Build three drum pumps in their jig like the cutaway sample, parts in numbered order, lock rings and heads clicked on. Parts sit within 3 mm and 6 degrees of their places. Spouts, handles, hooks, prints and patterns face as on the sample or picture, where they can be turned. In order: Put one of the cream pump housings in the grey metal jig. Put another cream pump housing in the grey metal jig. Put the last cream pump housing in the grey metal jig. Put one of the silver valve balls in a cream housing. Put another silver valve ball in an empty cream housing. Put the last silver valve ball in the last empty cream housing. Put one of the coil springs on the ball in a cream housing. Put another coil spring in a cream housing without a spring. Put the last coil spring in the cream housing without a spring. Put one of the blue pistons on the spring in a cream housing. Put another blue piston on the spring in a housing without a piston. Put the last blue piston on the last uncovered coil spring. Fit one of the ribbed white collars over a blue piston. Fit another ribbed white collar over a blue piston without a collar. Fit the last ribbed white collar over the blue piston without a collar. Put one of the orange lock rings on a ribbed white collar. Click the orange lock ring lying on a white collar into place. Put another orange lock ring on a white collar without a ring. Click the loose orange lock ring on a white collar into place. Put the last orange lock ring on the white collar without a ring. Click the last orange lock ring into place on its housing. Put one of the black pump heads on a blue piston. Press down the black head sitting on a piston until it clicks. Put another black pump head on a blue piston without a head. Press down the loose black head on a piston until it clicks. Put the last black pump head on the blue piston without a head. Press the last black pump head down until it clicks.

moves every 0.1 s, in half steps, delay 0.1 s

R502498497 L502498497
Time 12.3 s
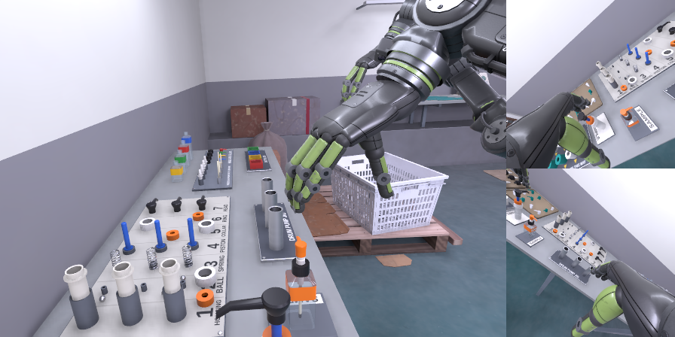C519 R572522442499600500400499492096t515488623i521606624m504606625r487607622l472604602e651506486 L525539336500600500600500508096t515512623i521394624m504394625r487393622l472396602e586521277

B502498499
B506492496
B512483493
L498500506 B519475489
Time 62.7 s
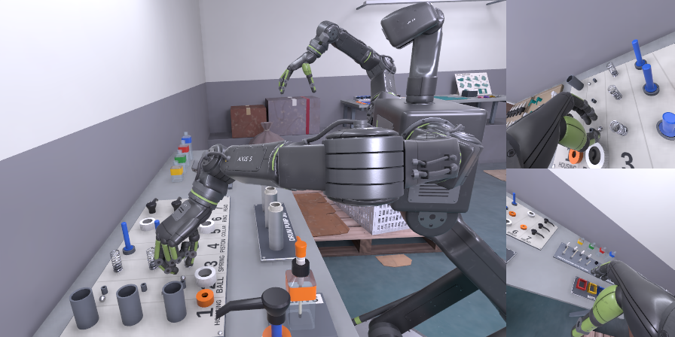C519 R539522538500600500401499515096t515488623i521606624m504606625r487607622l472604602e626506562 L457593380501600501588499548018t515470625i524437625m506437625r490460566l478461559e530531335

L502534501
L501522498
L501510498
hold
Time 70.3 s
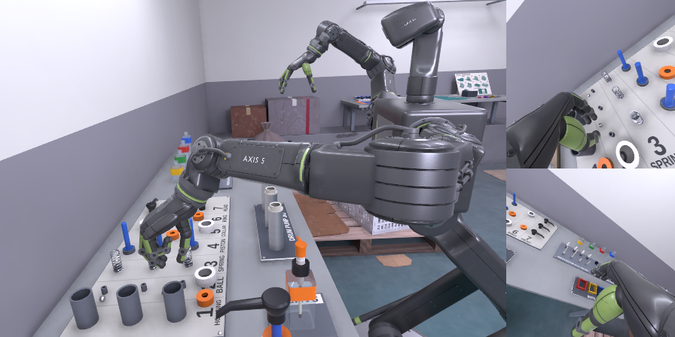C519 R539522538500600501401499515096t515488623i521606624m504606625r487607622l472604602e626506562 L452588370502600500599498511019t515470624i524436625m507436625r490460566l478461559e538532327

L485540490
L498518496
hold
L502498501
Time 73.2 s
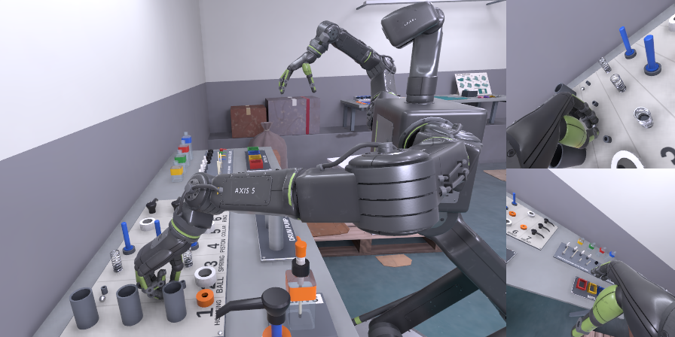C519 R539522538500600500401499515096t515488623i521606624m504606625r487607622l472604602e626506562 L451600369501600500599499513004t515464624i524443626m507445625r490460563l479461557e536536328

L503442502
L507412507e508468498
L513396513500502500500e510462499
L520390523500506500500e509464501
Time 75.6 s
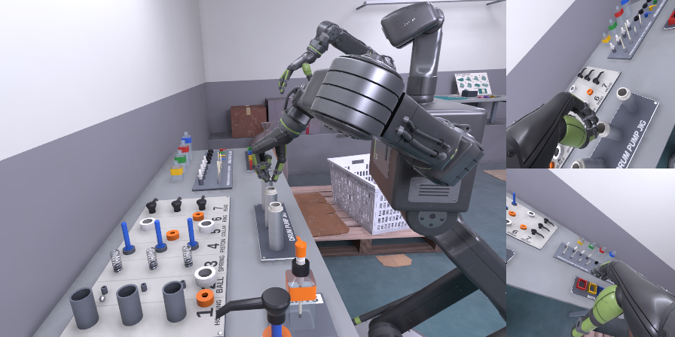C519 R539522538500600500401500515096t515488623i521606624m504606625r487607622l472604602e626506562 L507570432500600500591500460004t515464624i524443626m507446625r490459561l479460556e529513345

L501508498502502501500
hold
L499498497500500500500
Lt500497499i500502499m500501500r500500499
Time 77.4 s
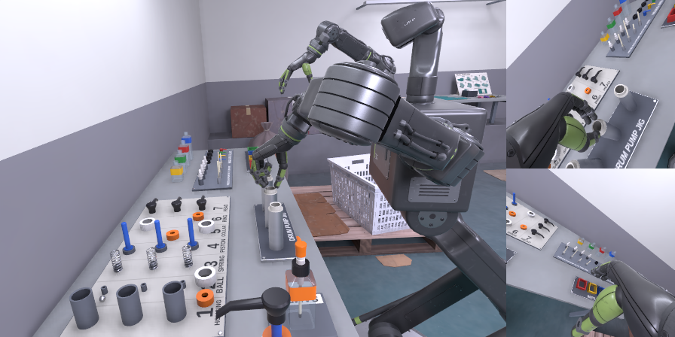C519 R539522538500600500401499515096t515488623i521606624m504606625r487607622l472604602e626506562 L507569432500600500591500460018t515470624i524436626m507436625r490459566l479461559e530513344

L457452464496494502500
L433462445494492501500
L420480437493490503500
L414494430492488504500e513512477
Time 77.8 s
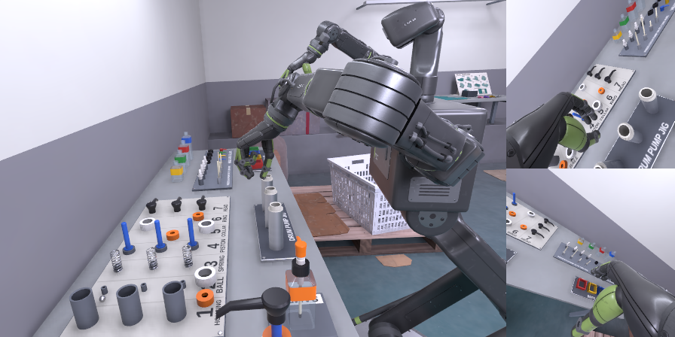C519 R539522538499600500401499515096t515488623i521606624m504606625r487607622l472604602e626506562 L493561422498600496594500465018t515470624i524436626m507436625r490459566l479461559e533514339

L414504430492488504500
L415508433492488504500
L416516434492488504500
L418520433492488504500
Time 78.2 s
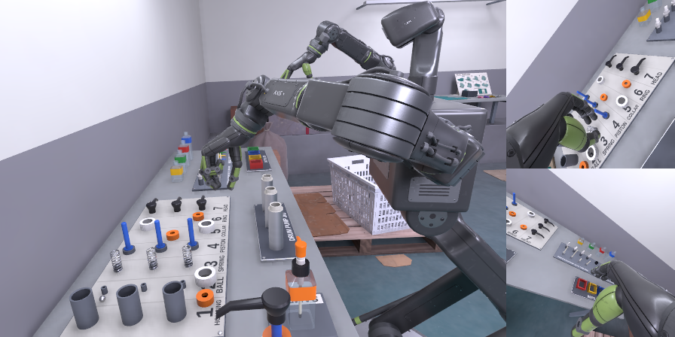C519 R539522538499600500401499515096t515488623i521606624m504606625r487607622l472604602e626506562 L474563407496599490596501474018t515469624i524436626m507436625r490459566l479461559e534518336

L418522433494488506500e496514499
L418524435494488506500
L418526435492488504500
L418530435492488504500
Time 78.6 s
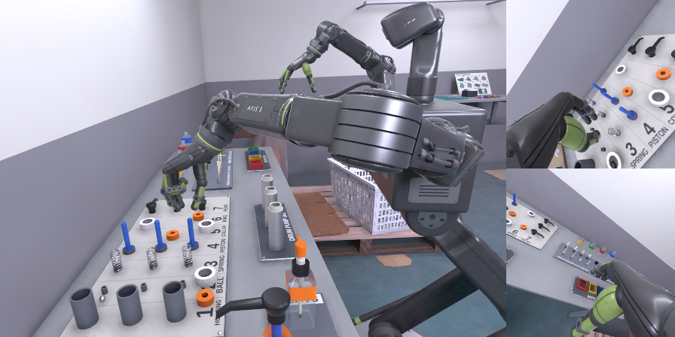C519 R539522538499600500401499515096t515488623i521606624m504606625r487607622l472604602e626506562 L455569392495599485598502483018t515469624i524436626m507436625r490459566l479461559e532521337

L420534437494490506500
L421538438494490506500
L423540439492488504500e472518527
L424544442492488504500e470518533
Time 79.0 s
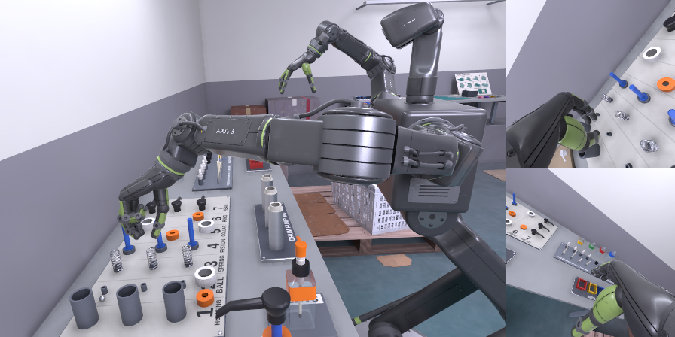C519 R539522538500600501401499515096t515488623i521606624m504606625r487607622l472604602e626506562 L437577378494598479600504491018t515469624i524436626m507436625r490459566l479461559e527526341

L424550444494490506500
L434558448494492506500
L452556463497494505500
L473546479498496503500
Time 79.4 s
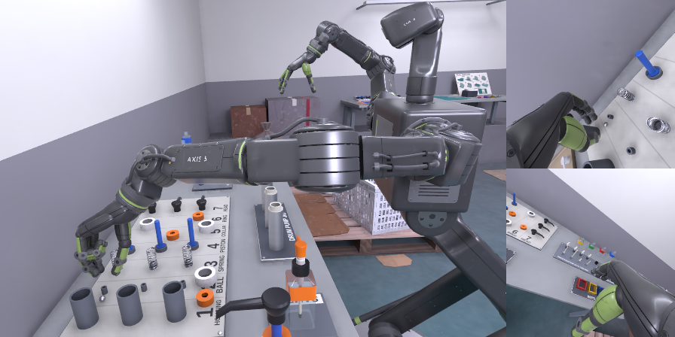C519 R539522538500600500401500515096t515488623i521606624m504606625r487607622l472604602e626506562 L423589367493597475600506497018t515469624i524436626m507436625r490459566l479461559e520533348

L488526492
hold
hold
hold
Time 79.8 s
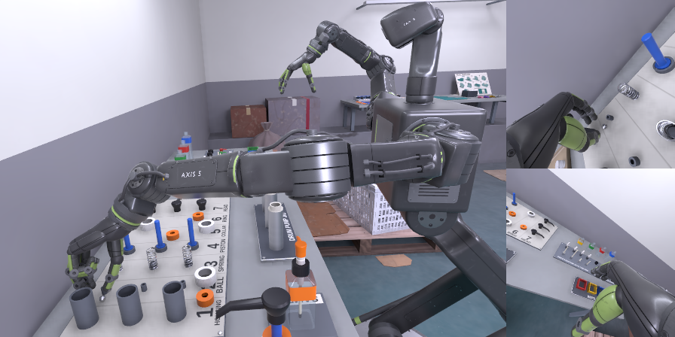C519 R539522538500600500401499515096t515488623i521606624m504606625r487607622l472604602e626506562 L421593366493596474600507498018t515469624i524436626m507436625r490459566l479461559e519535350

L501516503
L502534504
L502534504
L502520501
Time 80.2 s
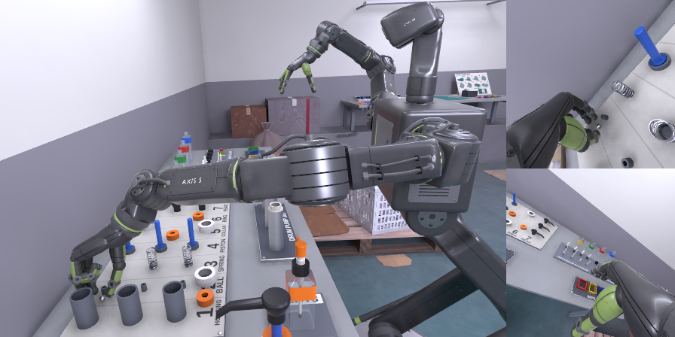C519 R539522538500600500401500515096t515488623i521606624m504606625r487607622l472604602e626506562 L421599367493596474600507498018t515469624i524436626m507436625r490459566l479461559e519538350

L503508499
hold
Li500500499
Li500501499
Lt500495500i500506499m500505500
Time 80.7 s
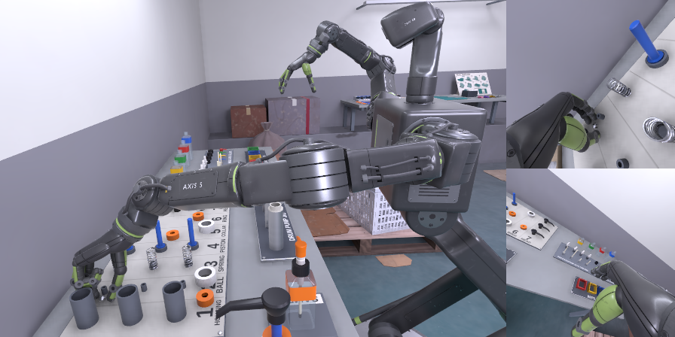C519 R539522538500600500401500515096t515488623i521606624m504606625r487607622l472604602e626506562 L421600367493596474600507498018t515469624i524437625m507436625r490459566l479461559e519539350

Li500504500
Lt500495500i500504500m500505500
Lt500495500i500504500m500505500
Lt500496500i500504500m500505500
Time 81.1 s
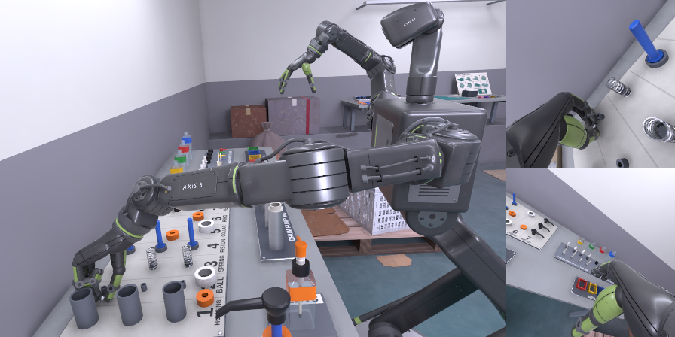C519 R539522538500600500401500515096t515488623i521606624m504606625r487607622l472604602e626506562 L421600367493596474600507498008t515464624i524441625m507442625r490459566l479461559e519539350

L503500499t500495500i500505500m500505500
Lt500500499i500501500m500505500
Lt500497499i499501499m500500499
Lr500500499l500500499
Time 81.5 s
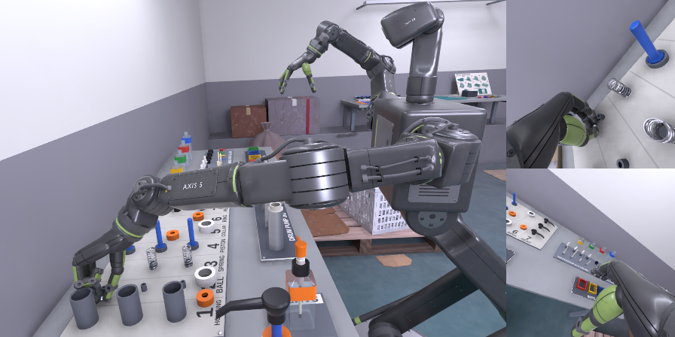C519 R539522538500600500401500515096t515488623i521606624m504606625r487607622l472604602e626506562 L421600367493596474600507498003t515463624i524442626m507447626r490459566l479461559e519539350

Lt500495499i499503499m500500499r500500498
Li500503500l500500498
Lt501497500
hold
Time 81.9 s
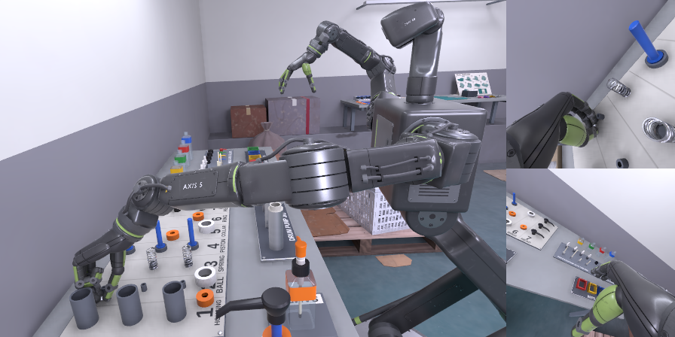C519 R539522538500600500401499515096t515488623i521606624m504606625r487607622l472604602e626506562 L421600367493596474600507498003t515462624i524442626m507446625r490459564l479461558e519539350

hold
hold
L513502499e506492492
L524502497e512484482
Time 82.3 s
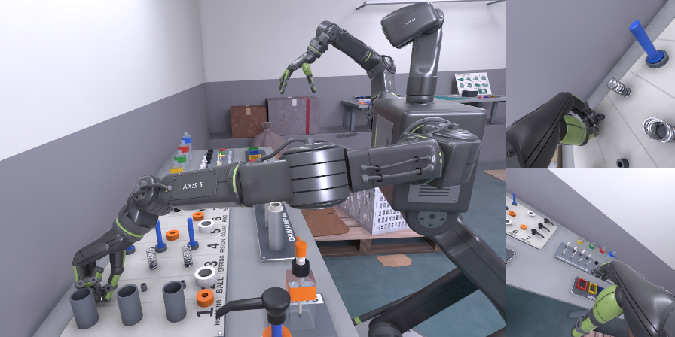C519 R539522538500600500401500515096t515488623i521606624m504606625r487607622l472604602e626506562 L422599367492596474600507498002t515462625i524442626m507447625r490459564l479461557e519538350

L531502497e518490473
L534502496501500498500e519494472
L532502495508506496500
L529502493514512493500
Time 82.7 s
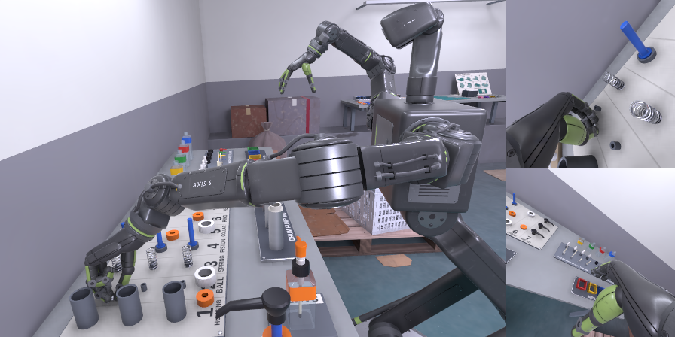C519 R539522538500600500401499515096t515488623i521606624m504606625r487607622l472604602e626506562 L428599367493597476600506496002t515462625i524442626m507447625r490459564l479461557e523536343

L526502493521516490500
L523504494525520488500
L520504492525522488500
L516504494524520490500
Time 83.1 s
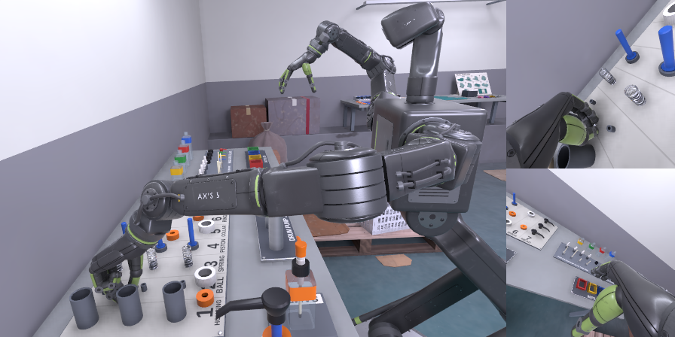C519 R539522538500600500401499515096t515488623i521606624m504606625r487607622l472604602e626506562 L433600366498600493599500483002t515462625i524442626m507447624r490459564l479461557e527538337

L509502497516512494500
hold
hold
hold
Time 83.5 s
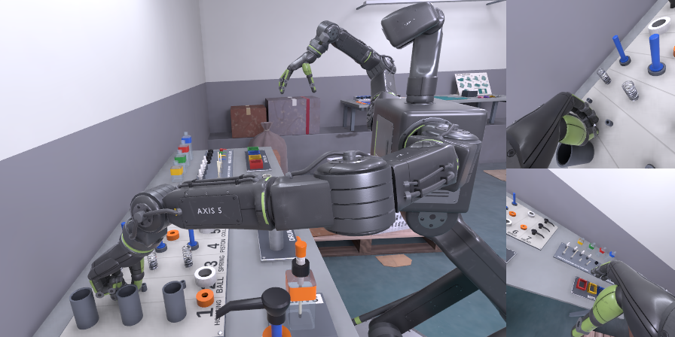C519 R539522538500600500401499515096t515488623i521606624m504606625r487607622l472604602e626506562 L434600366501600500597499478002t515462625i524442626m507447624r490459564l479461557e528540336

Lt500499500i500501500
Lt500501500i500499500m500499500
Lt500503500i500497500m500496500
Lt500505500i500494500m500494500
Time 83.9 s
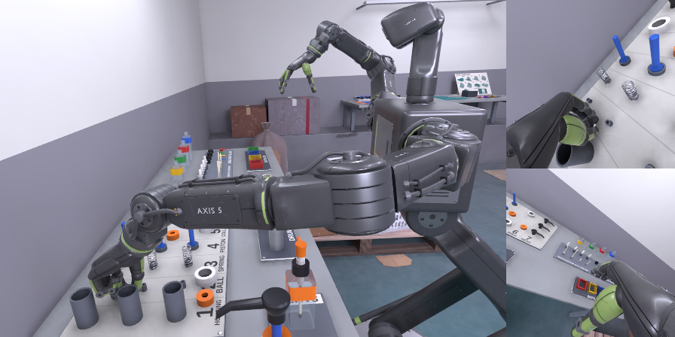C519 R539522538500600500401499515096t515488623i521606624m504606625r487607622l472604602e626506562 L434600366501600500597499478005t514464625i525442626m507446624r490459564l479461557e528540336

Lt500509499i500491499m500489500r500500501l500500501
Lt501509499i500491500m500492501r500500502
Lt501507499i499493500l500500502
Lm500499501
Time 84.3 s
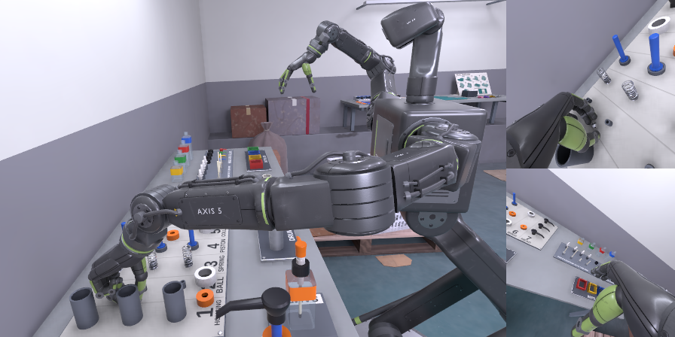C519 R539522538500600500401499515096t515488623i521606624m504606625r487607622l472604602e626506562 L434600366501600500597499478022t515472624i524434625m507436625r490460565l478461559e528540336

Lt500498500
Li500498500
hold
Lt500498500i500499500
Li500501500
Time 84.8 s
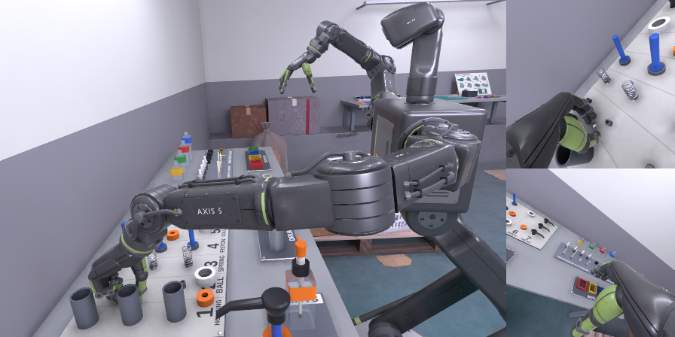C519 R539522538500600500401499515096t515488623i521606624m504606625r487607622l472604602e626506562 L434600366501600500597499478020t515470624i523433625m507437625r490459566l478461559e528540336

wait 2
L503500499t500496500i500503500m500505500
L503500502i500504500
Lm500505500
Lt499496500i500504500m500505500
Li500504500m500505500
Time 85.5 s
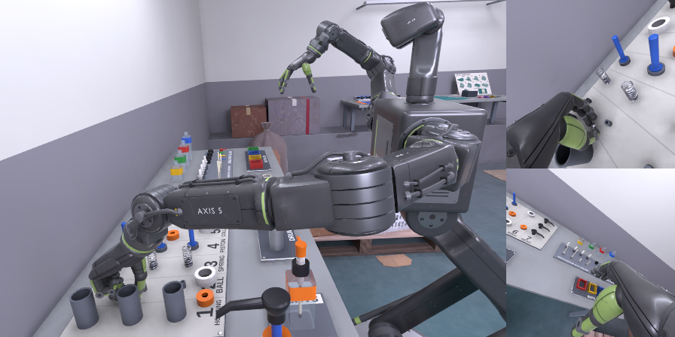C519 R539522538500600500401499515096t515488623i521606624m504606625r487607622l472604602e626506562 L434600366501600500597499478012t516466624i523436625m507442625r490459566l478461559e528540335

Lt500497500i500504500m500505500
L503500499t500501500i500505500m499500500
Li500504500m500499500
Li500505500
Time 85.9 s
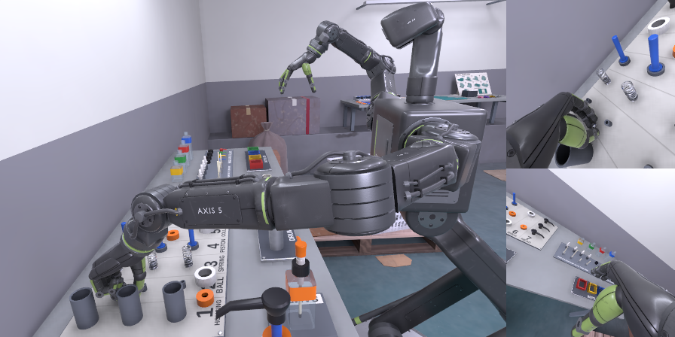C519 R539522538500600500401500515096t515488623i521606624m504606625r487607622l472604602e626506562 L434600367501600500597499478007t515465625i523441625m506445626r490459566l478461559e528540335

Li500505500
Li500505500
Lt500499500i500503500m500501500
Lt501494499i500502499m500503499r500500499l501500499
